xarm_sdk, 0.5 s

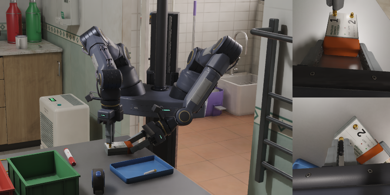R 647 -85 880, 0 0 -100, -98 21 0, 8. L 592 -18 840, 40 -80 -44, -89 -45 0, 64. Camera 2257 308 1504, -95 -16 -27, -17 99 2
right.set_servo_cartesian([647.0, -85.5, 880.0, -180.0, -0.1, -102.0])
right.set_gripper_position(65)
left.set_servo_cartesian([592.4, -18.3, 840.0, 179.8, -63.8, -63.0])
left.set_gripper_position(496)

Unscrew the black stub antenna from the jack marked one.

right.set_servo_cartesian([646.5, -85.3, 879.4, -180.0, 0.0, -37.1])
right.set_gripper_position(44)
left.set_servo_cartesian([592.5, -18.5, 839.7, 179.8, -63.8, -63.1])
left.set_gripper_position(421)
